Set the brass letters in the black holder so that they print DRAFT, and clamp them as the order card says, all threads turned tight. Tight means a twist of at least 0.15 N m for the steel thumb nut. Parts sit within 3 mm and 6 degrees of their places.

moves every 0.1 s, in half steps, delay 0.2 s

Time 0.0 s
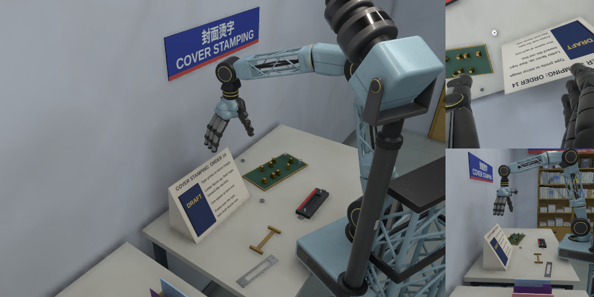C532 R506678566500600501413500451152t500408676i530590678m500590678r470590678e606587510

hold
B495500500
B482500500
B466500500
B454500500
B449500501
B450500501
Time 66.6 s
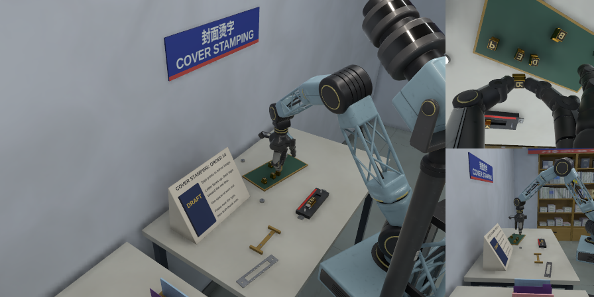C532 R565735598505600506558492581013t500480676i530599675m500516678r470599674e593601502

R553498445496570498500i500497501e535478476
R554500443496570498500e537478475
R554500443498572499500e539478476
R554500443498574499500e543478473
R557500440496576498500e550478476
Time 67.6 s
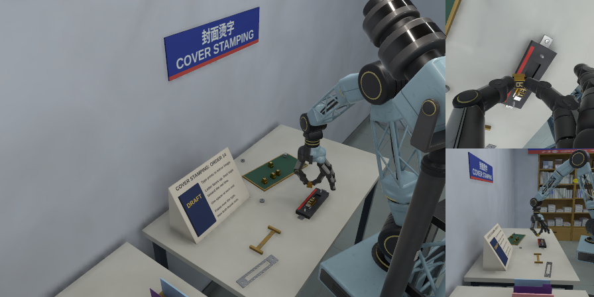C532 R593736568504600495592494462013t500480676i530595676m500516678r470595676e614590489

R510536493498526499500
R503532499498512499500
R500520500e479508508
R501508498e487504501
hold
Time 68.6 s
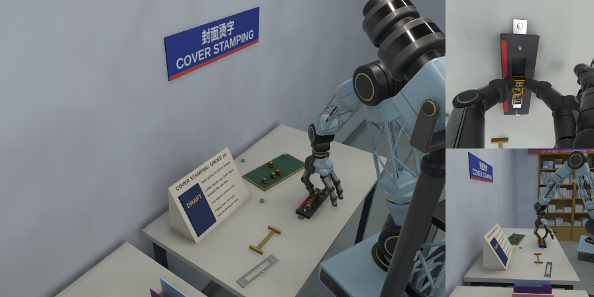C532 R597745564503600492579493439013t500480676i530595676m500516678r470595676e609592492

R497508497
R498508499
R499510497
R499510497
R499506497503500497500
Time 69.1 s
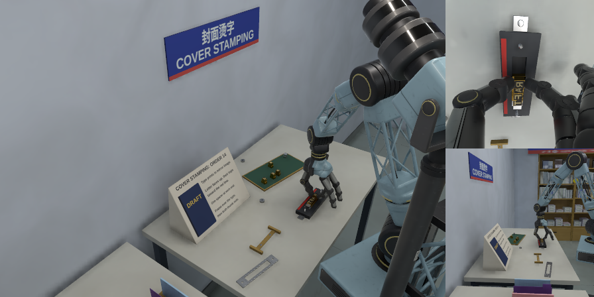C532 R596748563503600491579492439013t500480676i530595676m500516678r470595676e607593493

R498502499506500496500e505496494
hold
hold
hold
Rt500508497
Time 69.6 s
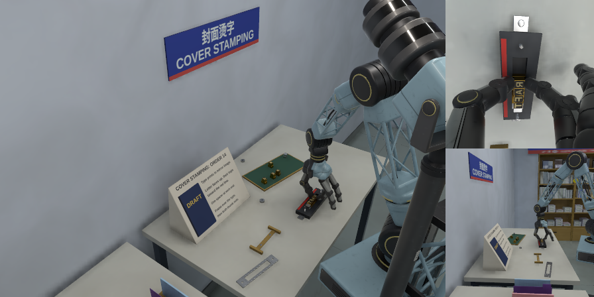C532 R596749563505600494579493439013t500480676i530595676m500516678r470595676e607592493

Rt500504499m500494498
Rt500499500m500500501
Rm500501500
Rt500499500
Rt500499500m500500499
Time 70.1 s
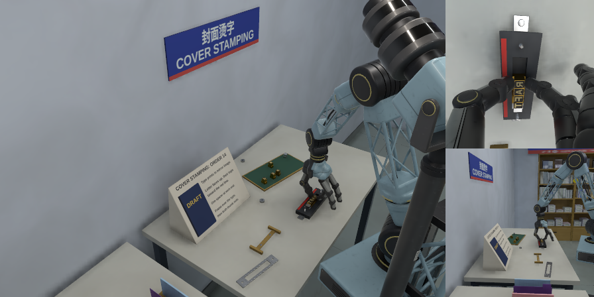C532 R596749563505600494579493439016t500479676i530595676m500518679r470595676e607592493

Rt500498500i500502499m500501500r500502499
Rt500494500i500505497m500506500r500506498
Rt500493500i500516492m500507500r500515492
Rt500493500i500517490m500505500r500517490
Rt500494500i500516490m500502500r500516490
R501492498i500514489r500513491
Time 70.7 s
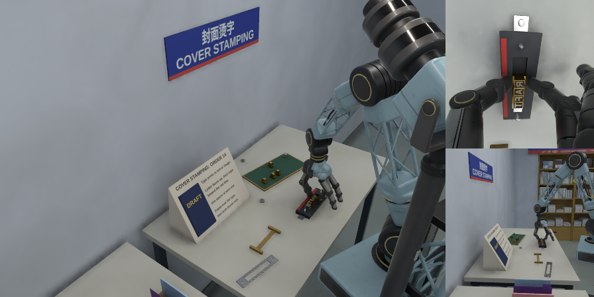C532 R596749563505600494579493439027t500474676i530605671m500524678r470604671e607592492

R501480498i500511491r500510493e522490490
R498460505t500502500i500508494r500508494
R490444517t500503500r500505496
R471448542501498498500
R449464569t500502500
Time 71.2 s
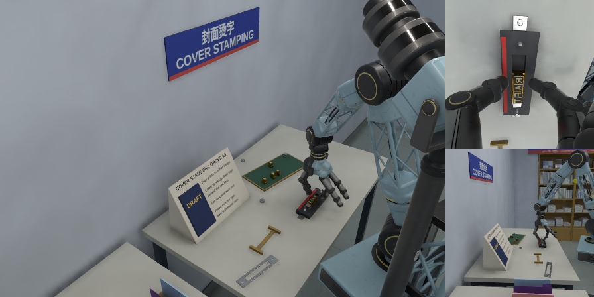C532 R596743564505600494579493439031t500470676i530624657m500525678r470623658e612590489

R433484591500498500500
R429496600502498501500
R429500600502496501500
R429502600
R433504597503498503500
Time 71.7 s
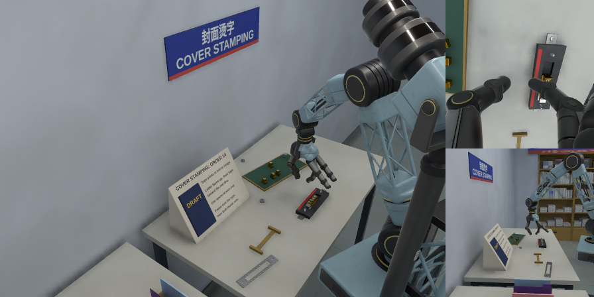C532 R581736584506600495580493440029t500473676i530624657m500525678r470624657e599597500

R436506590503498503500
R444510576504496502500
R455520561
R473526541
R486528522
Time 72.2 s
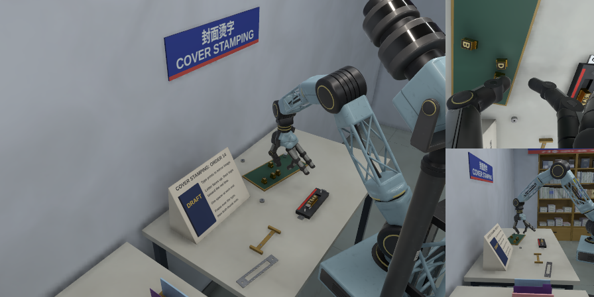C532 R565738607506600496582493443029t500473676i530624657m500525678r470624657e586610515

R494520508
hold
hold
hold
hold
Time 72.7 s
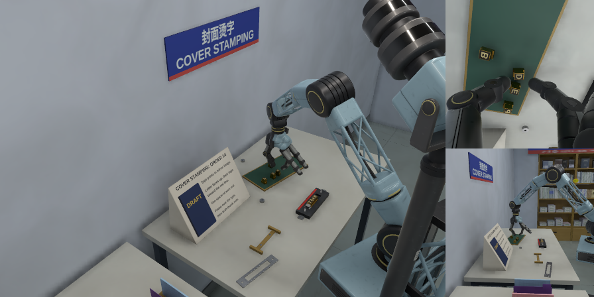C532 R562742611505600497582494443029t500473676i530624657m500525678r470624657e584613518

R502512501
R502522501501498498500
R502528501
R500524500
R502518501
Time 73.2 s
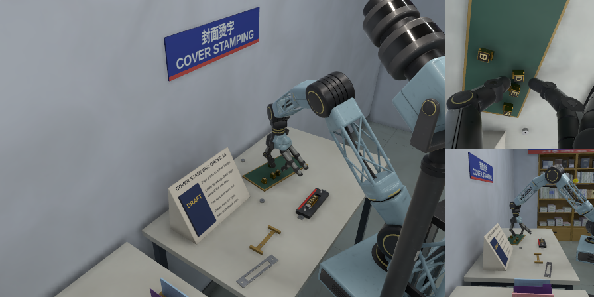C532 R562745611506600497582494443029t500473676i530624657m500525678r470624657e582614519

R502514501
hold
R501502498
hold
hold
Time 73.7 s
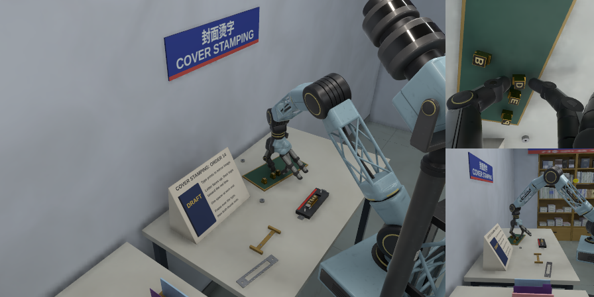C532 R562749612506600497582494443029t500473676i530624657m500525678r470624657e582615520

Rt500502500m500498500
Rt500505500m500494500
hold
Rt500505500m500494500
Rt500505500m500494500
Rt500505500m500494500
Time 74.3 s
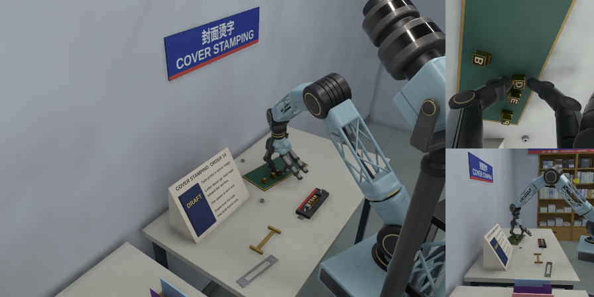C532 R562749611506600497582494443020t500477676i530624657m500520678r470624657e582615520

Rt500501500m500498499
Rt500503498i500499501m500494497r500499501
Rt500506497i500495504m500489495r500495504
Rt500509496i500491507m500486494r500491507
R500496500t500508497i500492506m500487495r500492506
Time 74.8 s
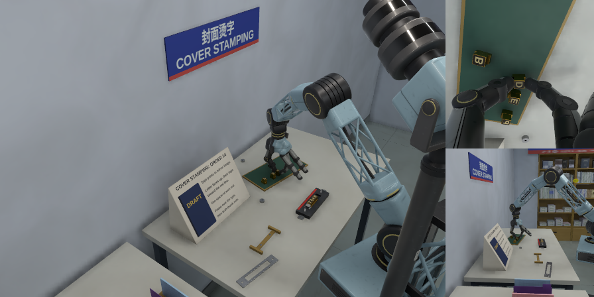C532 R562749611506600497582494443014t500479676i530623659m500516678r470623659e582615520

R500484500i500492506r500492506
R501466498i500492505r500492505
R509444489500502500500i500492505r500492505
R521432477i500492505r500492505
R549444445499502502500i500492505r500492505
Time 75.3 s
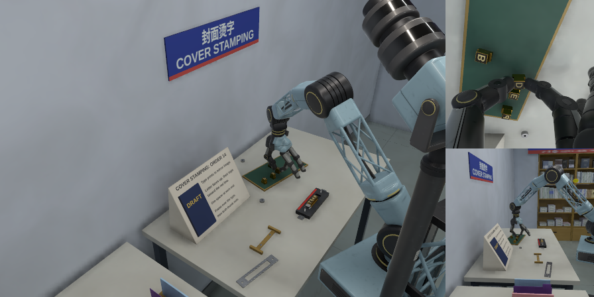C532 R563743611506600497582494443013t500480675i530609668m500516678r470609668e584612517

R570468417497502501500i500492505r500492505
R583488401497504501500i500491504r500491504
R584496400498504499500
R587500398496504498500i500495502r500495502
R586500400
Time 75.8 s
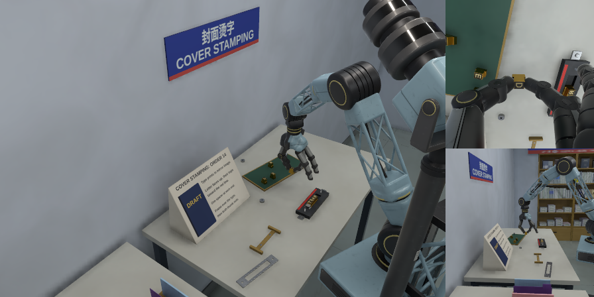C532 R580735590504600497580495441013t500480675i530597675m500516678r470597675e599598501

R578510408496502500500
R566520420497504501500
R545536448
R525546474
R508542492
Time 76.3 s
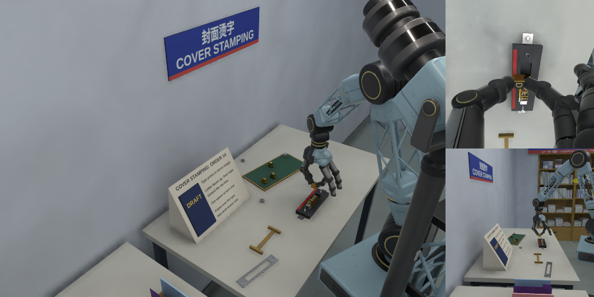C532 R599739568503600496579495439013t500480675i530595676m500516678r470595676e614590490

R501530498
R501514498498500499500
hold
hold
hold
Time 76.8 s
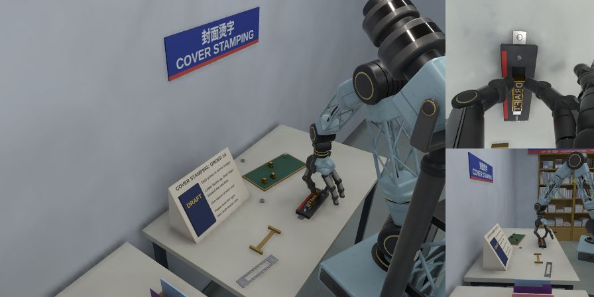C532 R600746567504600494579493439013t500480675i530595676m500516678r470595676e610592494

R500500500
R499502497500502500500
R497506497501502503500
R497508497
R499508497
R498508499
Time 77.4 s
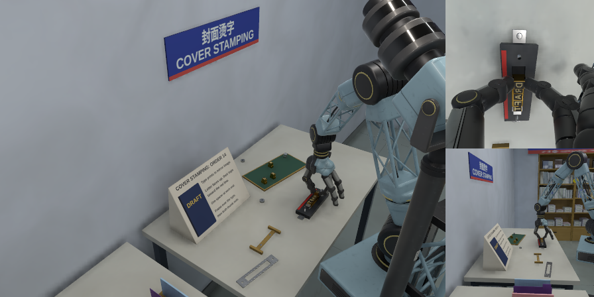C532 R599747566503600494578494438013t500480675i530595676m500516678r470595676e610592494

R498508499
R499506497503500497500
R499502497506500496500
hold
hold
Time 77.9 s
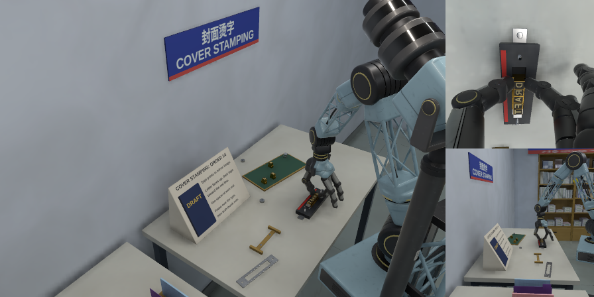C532 R599749566504600497578495438013t500480675i530595676m500516678r470595676e608592494

hold
hold
Rt500506498m500491497
R500500500t500502499m500497499
Rt500499500m500501500
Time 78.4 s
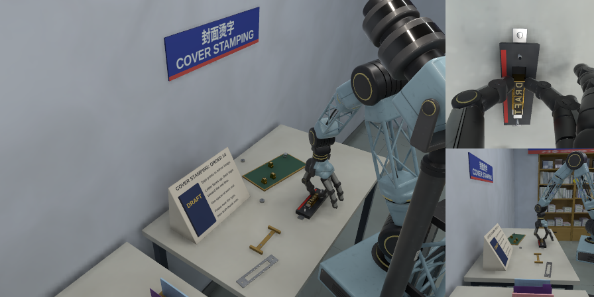C532 R599749566504600497578495438013t500480675i530595676m500516678r470595676e608592493

hold
Rt500499500
Rt500499500m500500499
Rt500497500m500503500
Rt500494500i500510495m500507500r500510495
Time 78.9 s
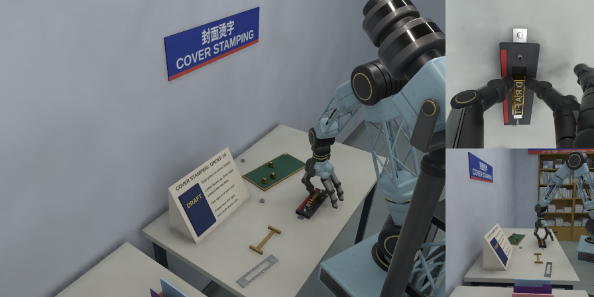C532 R599749566504600497578495438017t500478675i530595676m500518678r470595676e608592493

Ri500519489r500519489
Rt500497500i500520488m500504500r500520488
R500498500i500518488r500518488
R500488500i500512491r500512491
R499472502501498498500i500508494r500508494
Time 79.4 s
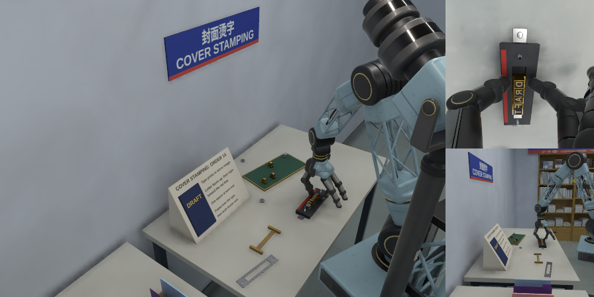C532 R599749566504600497578495438028t500473676i530616664m500524678r470616664e608592493

R497452512501486498500
R492442527498470499500i500502498r500502498
R482454564498452499500
R474474598500440500500i500501499r500501499
R468492617500432500500i500503497r500503497
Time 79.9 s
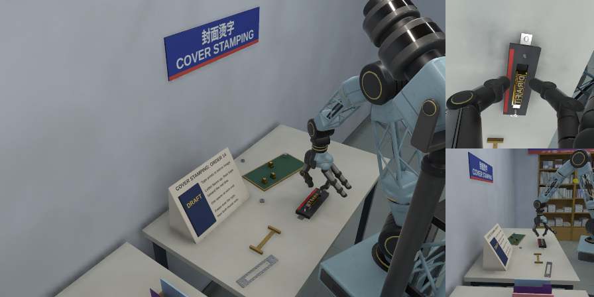C532 R597737572506600498589494455028t500473676i530622660m500525678r470622660e612590491

R469498620500430500500i500503497r500503497
R467502619500432500500i500504496r500504496
R467502619500432500500
R469502620502432501500r500503497
R469500620502432501500r500503497
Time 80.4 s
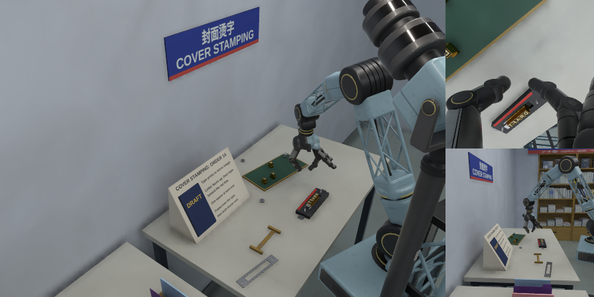C532 R589736603507600501598492516028t500473676i530621660m500525678r470621660e603600511

R467502619502432501500
R468502617502432501500r500503497
R471504614503434503500
R473506604503438503500r500503497
R477516586504448502500r500503497
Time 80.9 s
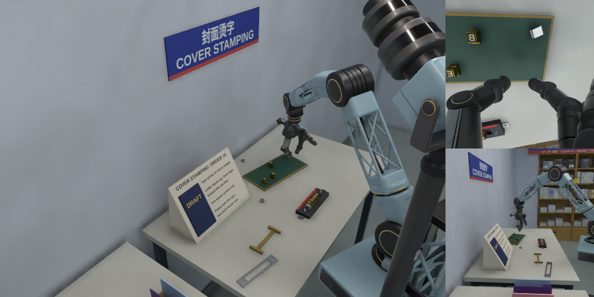C532 R581736634506600505570493571028t500473676i530621660m500525678r470619662e601613532

R481524566502460501500r500506495
R489528539502472501500
R496526520504482502500r500507493
R498516505r500503497
R500506500502498501500r500502498
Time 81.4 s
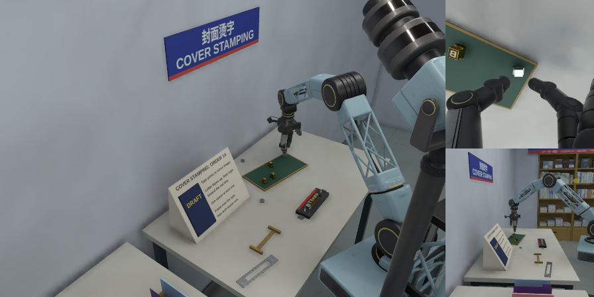C532 R577742649504600507543492590028t500473676i530621660m500525678r470623658e602622544

hold
Rr500505496
R498500499
R498512499499502502500r500502498
R498522499499504502500
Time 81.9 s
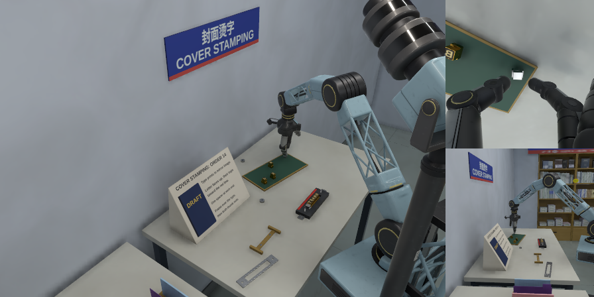C532 R577743649503600508542492590028t500473676i530621660m500525678r470625657e602622544

R500528500
R498526499
R500520500
R500514500502500501500
R500506500
